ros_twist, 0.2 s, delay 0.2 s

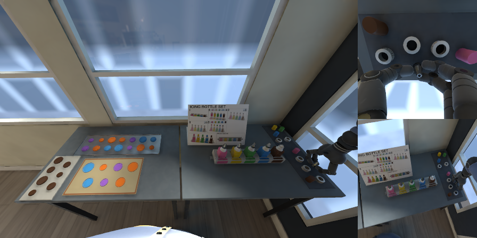R 681 -724 813, 0 -1 -100, 99 17 -1, 11, tips 0 -19 158, 15 18 160, -15 10 160. Base. Camera 138 9 1527, 73 18 -66, 23 -97 -1

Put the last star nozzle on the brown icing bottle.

twist: {linear: {x: 0.018, y: 0.184, z: 0.130}, angular: {x: 0.00, y: 0.00, z: 0.00}}
gripper: {position: 0.006}
thumb: {thumb_x: 0.000, thumb_y: 0.000, thumb_z: 0.000}
index: {index_x: 0.000, index_y: 0.000, index_z: 0.000}
middle: {middle_x: 0.000, middle_y: 0.000, middle_z: 0.000}
cmd_vel: {linear: {x: 0.000, y: 0.000}, angular: {z: 0.00}}
